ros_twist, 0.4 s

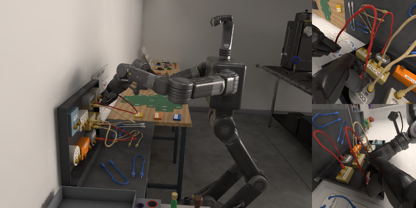R 580 114 1103, 72 0 -69, 0 100 0, 0, tips 17 37 106, 19 55 108, 7 45 62, -10 43 56, -22 42 51. L 616 255 1088, 71 34 -61, 1 86 50, 0, tips 22 -38 105, 19 -56 105, 7 -45 62, -10 -43 56, -22 -42 51. Base. Camera 318 1560 1513, 2 -96 -29, -100 -3 4

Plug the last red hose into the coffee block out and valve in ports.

right_twist: {linear: {x: 0.007, y: 0.001, z: -0.004}, angular: {x: 0.00, y: 0.00, z: 0.00}}
right_gripper: {position: 0.000}
right_thumb: {thumb_x: 0.000, thumb_y: 0.000, thumb_z: 0.000}
right_index: {index_x: 0.000, index_y: 0.000, index_z: 0.000}
right_middle: {middle_x: 0.000, middle_y: 0.000, middle_z: 0.000}
right_ring: {ring_x: 0.000, ring_y: 0.000, ring_z: 0.000}
right_little: {little_x: 0.000, little_y: 0.000, little_z: 0.000}
left_twist: {linear: {x: -0.022, y: -0.003, z: -0.004}, angular: {x: 0.00, y: 0.01, z: 0.00}}
left_gripper: {position: 0.001}
left_thumb: {thumb_x: 0.000, thumb_y: 0.000, thumb_z: 0.000}
left_index: {index_x: -0.002, index_y: 0.000, index_z: 0.003}
left_middle: {middle_x: 0.000, middle_y: 0.000, middle_z: 0.000}
left_ring: {ring_x: 0.000, ring_y: 0.000, ring_z: 0.000}
left_little: {little_x: 0.000, little_y: 0.000, little_z: 0.000}
cmd_vel: {linear: {x: 0.002, y: 0.000}, angular: {z: -0.003}}
